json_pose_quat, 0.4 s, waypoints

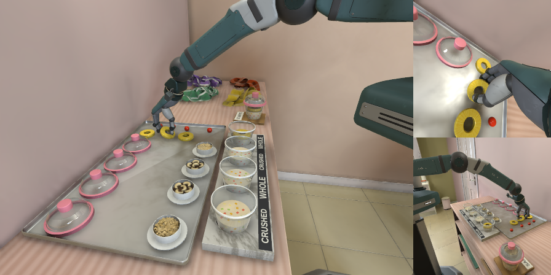R 562 525 26, -13 -13 -98, 69 70 -19, 23, tips 15 29 124, 24 67 125, 6 67 125. Base. Camera -174 596 375, 85 -26 -46, -30 -95 -2
{"arm": {"position": [0.562, 0.525, 0.026], "rotation": [0.035, -0.380, -0.920, 0.086], "gripper": 0.023, "thumb": [0.015, 0.029, 0.124], "index": [0.024, 0.067, 0.125], "middle": [0.006, 0.067, 0.125]}, "base": [0.000, 0.000, 0.000]}

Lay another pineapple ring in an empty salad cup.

{"arm": {"position": [0.565, 0.527, 0.028], "rotation": [0.039, -0.380, -0.920, 0.092], "gripper": 0.015, "thumb": [0.015, 0.033, 0.123], "index": [0.024, 0.063, 0.124], "middle": [0.006, 0.063, 0.124]}}
